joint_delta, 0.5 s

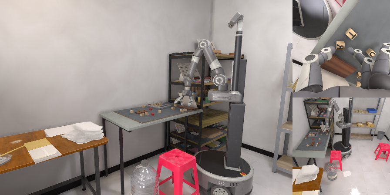R joints 9 20 -3 141 5 17 -32, 402 -69 80, 6 1 -100, 99 12 6, 36, tips 0 -31 176, 30 122 159, 0 29 179, -30 125 157. Torso joints 742. Base. Camera 96 1887 491, 37 -91 -17, -93 -37 -1

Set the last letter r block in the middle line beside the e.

R522542516495519456495504t500498500i500503497m500502500r500500500 B500500500
